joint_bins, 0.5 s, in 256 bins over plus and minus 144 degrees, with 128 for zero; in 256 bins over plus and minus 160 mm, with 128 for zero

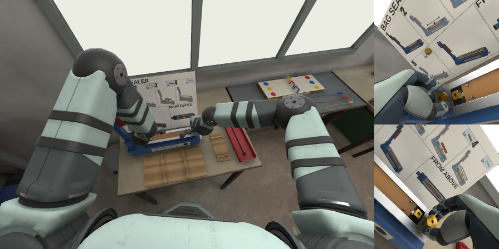R joints 91 11 61 92 45 34 -26, 520 -3 104, -1 2 -100, 98 21 -1, 17, tips 13 25 104, 21 55 106, 5 54 105, -9 35 49. L joints 114 -4 11 117 38 25 56, 453 239 105, -1 0 -100, -77 -64 1, 17, tips 14 -25 104, 20 -55 105, 5 -56 105, -8 -35 48. Torso joints 838. Base. Head 4 57. Camera 126 4 758, 54 4 -84, 7 -100 0

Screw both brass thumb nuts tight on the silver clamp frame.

124 119 133 119 149 130 154 6 128 128 128 128 128 128 128 129 129 128 129 127 130 134 120 131 107 139 95 8 128 128 128 128 128 128 128 128 128 128 127 127 128 128 128 128 128 128
